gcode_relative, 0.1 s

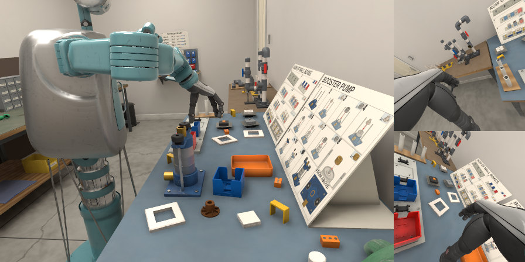R 440 -195 146, 0 0 -100, 95 31 0, 93, tips 15 -7 124, 21 101 125, 4 100 125. L 420 470 283, 0 0 -100, -96 -26 0, 96, tips 15 12 123, 21 -106 124, 4 -106 125. Base. Camera 241 -1037 382, 19 93 -31, 97 -22 -7

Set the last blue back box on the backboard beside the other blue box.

T1 G91 G1 X1.4 Y-24.0 Z0.2 A0.1 B0.0 C3.6 S92.5
